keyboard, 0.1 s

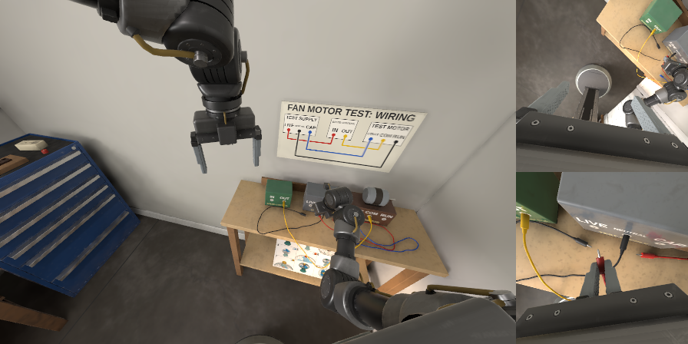R 293 685 496, -4 94 33, 98 -3 20, 11. L -64 245 318, 0 100 0, 98 0 22, 110. Camera 771, 0 65 76, 100 0 0

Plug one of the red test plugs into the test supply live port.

R> a8 f6 w6 k1 e6 x11
